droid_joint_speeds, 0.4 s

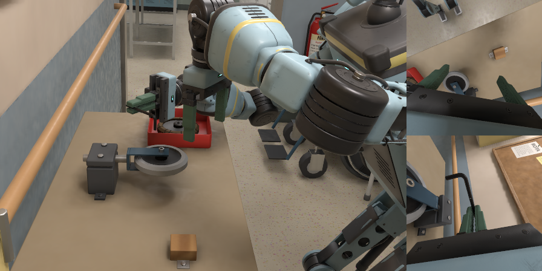R joints 67 16 -36 95 -129 27 -101, 657 -2 184, 68 73 0, -1 0 100, 6. L joints 129 36 -84 99 102 -101 31, 501 168 220, 0 0 -100, 55 83 1, 110. Torso joints 406. Base. Camera 571 976 580, -7 -90 -43, -100 5 6

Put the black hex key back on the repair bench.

[0.00, 0.00, 0.00, 0.00, 0.00, 0.00, 0.00, 1.00, 0.00, 0.00, 0.00, 0.00, 0.00, 0.00, 0.00, 0.00, 0.000, 0.036, 0.022, -0.002]
